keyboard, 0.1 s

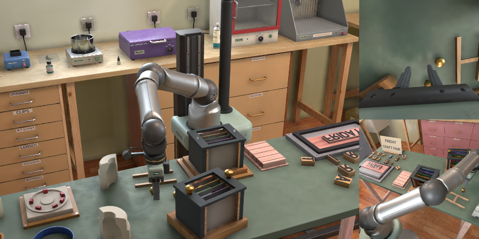R -86 885 1280, 0 100 0, -11 0 99, 40. Base. Camera 934, 0 44 90, 100 1 0

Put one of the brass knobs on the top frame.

> a2 r1 w10
